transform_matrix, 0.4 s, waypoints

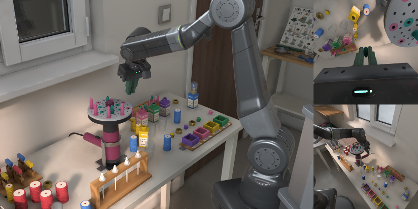R 509 338 247, 30 10 -95, -31 95 0, 11. Base. Camera -715 583 831, 85 -24 -46, -26 -96 2
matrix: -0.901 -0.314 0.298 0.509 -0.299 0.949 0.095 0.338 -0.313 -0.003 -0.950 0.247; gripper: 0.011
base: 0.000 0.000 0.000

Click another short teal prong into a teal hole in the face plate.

matrix: -0.875 -0.390 0.286 0.418 -0.372 0.921 0.117 0.384 -0.309 -0.004 -0.951 0.267; gripper: 0.000
